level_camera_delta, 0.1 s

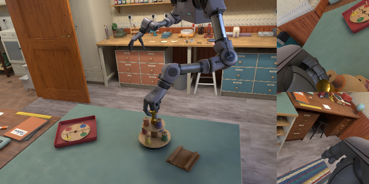R -53 488 1769, 0 100 0, -97 0 -22, 96, tips 15 -12 123, 26 105 124, 5 106 125, -16 106 122, -40 102 103. L 20 580 918, 0 100 -2, 89 1 45, 24, tips 16 -27 124, 22 -66 125, 5 -66 125, -12 -43 56, -28 -39 51. Base. Camera 763, -4 45 89, 100 9 0

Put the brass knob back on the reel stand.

R500500501500500500500 L501501500501550499485t501481495i499511497m500509497r500500500l500500500
